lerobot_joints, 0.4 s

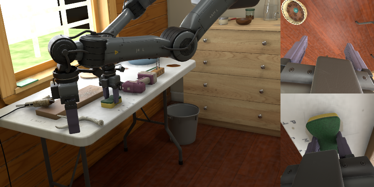R joints 52 36 -83 77 -65 -25 76, 456 -233 764, 0 1 -100, 73 -68 -1, 43. L joints 45 10 12 56 -9 -102 -7, 644 400 962, 0 0 -100, 0 -100 0, 94. Torso joints 660. Base. Camera 633 1309 1362, -19 -92 -35, -97 23 -7
{"right_j1.pos": 51.8, "right_j2.pos": 36.1, "right_j3.pos": -83.5, "right_j4.pos": 76.6, "right_j5.pos": -65.1, "right_j6.pos": -24.7, "right_j7.pos": 76.1, "right_grip.pos": 46, "left_j1.pos": 44.8, "left_j2.pos": 10.1, "left_j3.pos": 12.5, "left_j4.pos": 56.0, "left_j5.pos": -8.7, "left_j6.pos": -101.8, "left_j7.pos": -7.4, "left_grip.pos": 100, "t1.pos": 659.9, "forward.pos": 0.0, "left.pos": 0.0, "turn_left.pos": 0.0}

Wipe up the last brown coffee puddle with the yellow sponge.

{"right_j1.pos": 55.0, "right_j2.pos": 36.4, "right_j3.pos": -81.8, "right_j4.pos": 73.6, "right_j5.pos": -68.2, "right_j6.pos": -22.3, "right_j7.pos": 73.8, "right_grip.pos": 44, "left_j1.pos": 44.8, "left_j2.pos": 10.0, "left_j3.pos": 12.5, "left_j4.pos": 56.1, "left_j5.pos": -8.7, "left_j6.pos": -101.8, "left_j7.pos": -7.4, "left_grip.pos": 100, "t1.pos": 659.9, "forward.pos": 0.0, "left.pos": -0.2, "turn_left.pos": 0.0}
